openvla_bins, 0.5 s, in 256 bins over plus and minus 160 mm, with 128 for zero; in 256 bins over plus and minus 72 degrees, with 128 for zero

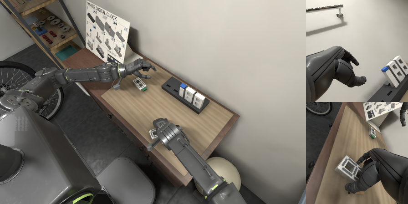R 28 138 701, 9 53 84, -36 -77 53, 39, tips 13 4 104, 13 74 106, 6 36 62, -8 34 55, -18 33 50. L -6 -132 692, 85 26 47, -52 61 60, 20, tips 13 -16 104, 13 -62 105, 5 -36 63, -8 -33 55, -18 -33 50. Base. Camera 696, -9 -53 -85

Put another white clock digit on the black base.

128 128 129 128 128 128 120 128 129 128 128 128 128 128 128 128 128 128 128 128 128 128 125 130 127 129 128 128 65 128 128 128 128 128 128 128 128 128 128 128 128 128 128 128 128 128 128
